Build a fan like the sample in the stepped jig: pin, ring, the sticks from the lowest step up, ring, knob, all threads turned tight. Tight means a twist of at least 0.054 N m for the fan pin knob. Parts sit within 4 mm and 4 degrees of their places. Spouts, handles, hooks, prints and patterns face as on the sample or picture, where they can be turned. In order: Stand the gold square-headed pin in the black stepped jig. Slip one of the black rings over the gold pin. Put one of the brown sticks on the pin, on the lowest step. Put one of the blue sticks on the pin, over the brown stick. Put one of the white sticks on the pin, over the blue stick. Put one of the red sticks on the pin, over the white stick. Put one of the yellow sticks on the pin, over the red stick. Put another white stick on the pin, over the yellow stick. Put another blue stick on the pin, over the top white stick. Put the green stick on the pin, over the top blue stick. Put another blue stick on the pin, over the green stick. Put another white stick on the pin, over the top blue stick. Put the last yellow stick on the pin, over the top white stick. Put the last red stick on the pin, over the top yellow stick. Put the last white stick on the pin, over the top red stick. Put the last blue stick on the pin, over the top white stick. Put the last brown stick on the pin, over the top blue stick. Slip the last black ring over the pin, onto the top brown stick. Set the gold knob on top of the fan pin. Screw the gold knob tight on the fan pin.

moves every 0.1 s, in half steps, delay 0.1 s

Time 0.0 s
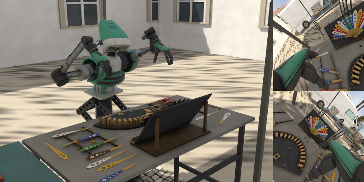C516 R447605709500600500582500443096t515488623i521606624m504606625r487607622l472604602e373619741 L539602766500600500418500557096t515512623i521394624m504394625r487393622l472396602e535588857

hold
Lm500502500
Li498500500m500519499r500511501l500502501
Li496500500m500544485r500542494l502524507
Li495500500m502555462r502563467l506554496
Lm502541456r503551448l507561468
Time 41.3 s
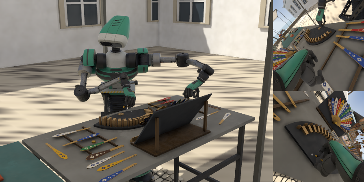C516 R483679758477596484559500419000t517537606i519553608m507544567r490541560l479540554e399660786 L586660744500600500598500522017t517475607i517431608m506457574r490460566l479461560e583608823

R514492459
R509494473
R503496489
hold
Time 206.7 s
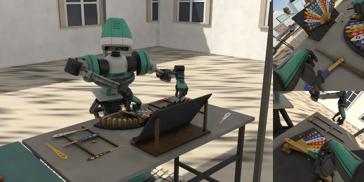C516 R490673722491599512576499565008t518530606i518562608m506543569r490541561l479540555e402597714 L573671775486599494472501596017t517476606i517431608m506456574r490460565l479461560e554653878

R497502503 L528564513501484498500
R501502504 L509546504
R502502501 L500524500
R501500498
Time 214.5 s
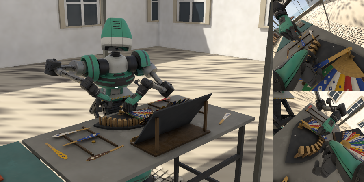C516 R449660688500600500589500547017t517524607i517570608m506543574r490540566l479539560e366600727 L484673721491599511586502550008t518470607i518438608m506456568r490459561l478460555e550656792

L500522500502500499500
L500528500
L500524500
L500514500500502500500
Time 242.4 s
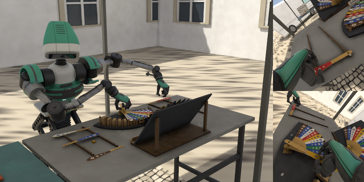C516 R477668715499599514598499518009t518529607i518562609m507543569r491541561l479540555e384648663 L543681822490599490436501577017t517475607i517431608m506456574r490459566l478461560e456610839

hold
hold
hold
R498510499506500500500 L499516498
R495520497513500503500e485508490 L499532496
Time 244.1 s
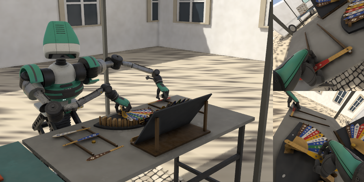C516 R476673715498598520598499518009t518529607i518562609m507543569r491541561l479540555e382649661 L543688821490599490436501577017t517475607i517431608m506456574r490459566l478461560e457614838

hold
hold
hold
R498510501 L500502500t500495500i500505500
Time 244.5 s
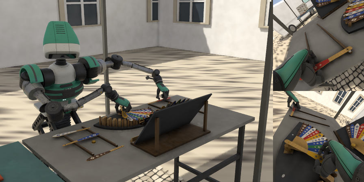C516 R476673715498598520598498518009t518529607i518562609m507543569r491541561l479540555e382649661 L543688821490599490436501577017t517475607i517431608m506456574r490459566l478461560e457614838

R498520499
R498522499 Li500505500
R498518499500502500500 L499500498i501505500
R498512501 Lt500499500i501505500
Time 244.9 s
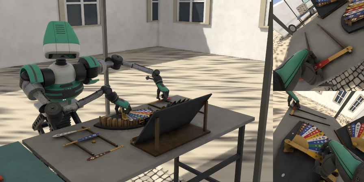C516 R476677715498598520598498518009t518529607i518562609m507543569r491541561l479540555e380651661 L543688821490599490436501577009t517471607i518436608m506456574r490459566l478461560e457614838

Lt500502500i500501500
R500500500 Lt500500499i500501499m500500499r500500499l501500499
L500500500m500500497r500500497l501500498
Lt500497499i500503499l501500497
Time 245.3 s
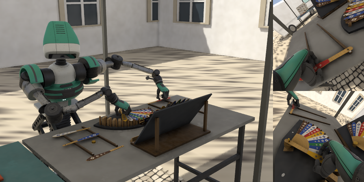C516 R476678715498598520599499517009t518529607i518562609m507543569r491541561l479540555e380651661 L543688821490599490436501577009t517472606i518438608m506456574r490459566l479461559e457614838

Lm500500497r500500497
Lm500500497r500500497l500500498
Lt500499499r500499498l500499498
Rt500501499i500497498 L500496500r500499498
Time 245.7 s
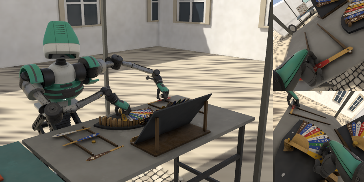C516 R475678715498598520599499517009t518529607i518562609m507543569r491541561l479540555e380651661 L543688821490599490436501577008t517470607i518438608m507456569r490460562l479460556e457614838

R500500500i500499500 L500474500m500500499
R500502500t500499500i500501500 L498446499
Rt500498500 L491410490500506500500
R498496499t500497500i500502500 L481392474500516500500
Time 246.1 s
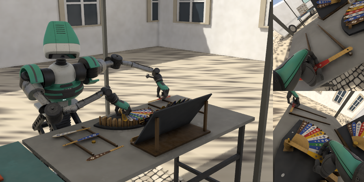C516 R476679715498598520599499517009t518529607i518563609m507543569r491541561l479540555e380652661 L543681821490599491437501577008t517470606i518438608m507456568r490459561l479459555e454611840

R497474497t499494500i499507499m500500502r500500502l500500502 L461414440500534500500
R491452490498498501500t499496500m500500504 L440452409501554502500
R467438470498492501500t499498500r499500503 L427482391501566502500
R439438444496486501500m500500503l500500502 L423496386499568502500
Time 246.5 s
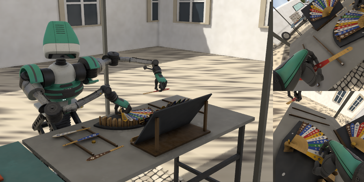C516 R474672714498598519598499518018t517524607i517569608m507543572r491541562l478540557e379649659 L534666807488599494461501592008t517470606i518438608m507456568r490459561l479459555e451607841

R416458421496480499500r500500502 L420502383498570501500
R406480412496478499500r500500502 L420504383498570501500
R402494406496476499500l500500501e401498440 L420504383499570502500
R402496406494476500500 L420504383499570502500
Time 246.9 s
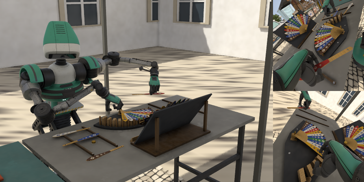C516 R457665698497599516595498531018t517524607i517570608m506543574r490541565l478540558e363648646 L517666785487599501508500600008t517470606i518438608m507456568r490459561l479459555e454608840

R402494406494476500500l501499501 L420504383499570502500
R400496407496476501500 L421504385501570502500
R400496407496476501500 L421502385500568500500
R400496407496476499500 L421502385498568501500
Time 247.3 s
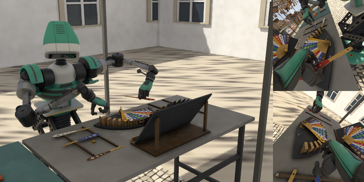C516 R437663679495599511589499547018t517524607i517570608m506543574r490541566l479539559e341647639 L501667762488599508555500583008t517470606i518438608m507456568r490459561l479459555e465610832

R400496407496476499500 L421502385499568502500
R400496407496478499500 L421502385501568502500
R402496406496478499500 L420504387500568500500
R402496406496476499500 L423502390500566500500
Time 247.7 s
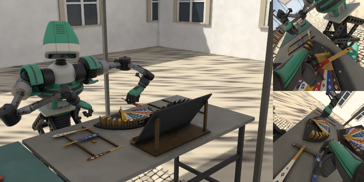C516 R417662660496600507580499560018t517524607i517570608m506543574r490541566l479539559e321643638 L484668738493599512588501548008t517470606i518438608m507456568r490459561l479459555e481616814

R400496407496476499500 L429502399501560502500e555526381
R400496407496476499500 L439500413498552501500e540516388
R400496407497476497500 L454500438498538501500e524510413
R400496407497476497500 L471500460498524501500e513506441
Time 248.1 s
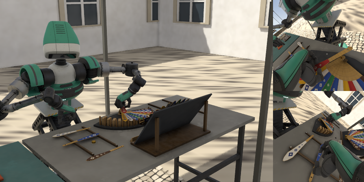C516 R396661642497600503569500573018t517524607i517570608m506543574r490541566l479539559e305637641 L470668719498599514600501508008t517470606i518438608m507456568r490459561l479459555e489621791

R400496407498478499500 L487500481500512500500
R405494410496478499500
R414496420498480499500
R427496431498482499500e485480504
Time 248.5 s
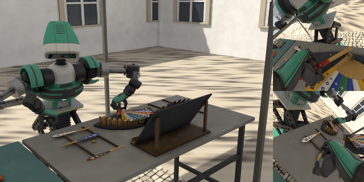C516 R377660623499600501557500582018t517524607i517570608m506543574r490541566l479539559e298631643 L468668715499599514600501500008t517470606i518438608m507456568r490459561l479459555e490621787

R444498447498488499500
R461498463498492499500 L500500500
R481500482
R492500494
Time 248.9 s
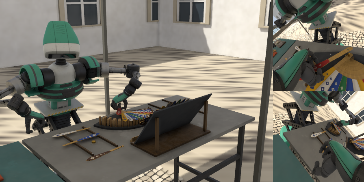C516 R366660614501600500550499587018t517524607i517570608m506543574r490541566l479539559e296629643 L468668715499599514600501500008t517470606i518438608m507456568r490459561l479459555e490621787

hold
hold
L504510501
L509522502
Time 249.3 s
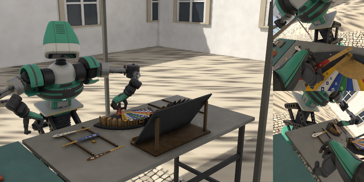C516 R366660613501600500550500587018t517524607i517570608m506543574r490541566l479539559e296629643 L468669715499599514600501500008t517470606i518438608m507456568r490459561l479459555e490621788

L506522500
L502512501
R500500500500498500500 L499506502
L497506503
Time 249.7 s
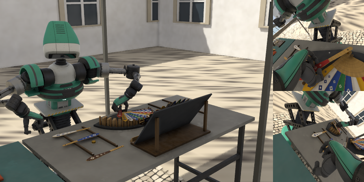C516 R366660613501600500549500587018t517524607i517570608m506543574r490541566l479539559e296629643 L469672716499599514600501501008t517470606i518438608m507456568r490459561l479459555e490622788

L498506499
L501504498
L502502499
L503502503
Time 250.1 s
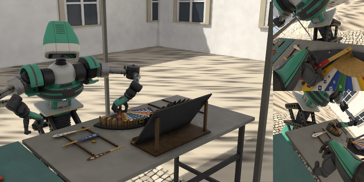C516 R366660613501600500549500587018t517524607i517570608m506543574r490541566l479539559e297629643 L469673715499599514600501501008t518470606i518438608m507456568r490459561l479459555e490622787

L499502504
L497502503
hold
L499500498
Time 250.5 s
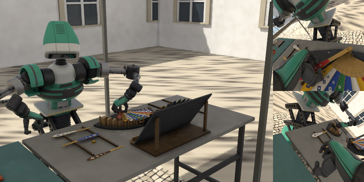C516 R366660613501600500549500587018t517524607i517570608m506543574r490541566l479539559e297629643 L469674716499599514600501500008t517470606i518438608m507456568r490459561l479459555e490623788

L501500498
hold
hold
hold
L500508500
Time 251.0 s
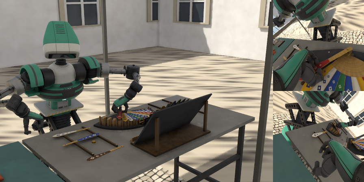C516 R366660613501600500549500587018t517524607i517570608m506543574r490541566l479539559e297629643 L469674716499599514600501501008t518470606i518438608m507456568r490459561l479459555e490623788

L500516500
L500518500
L500514500498500501500
L500508500
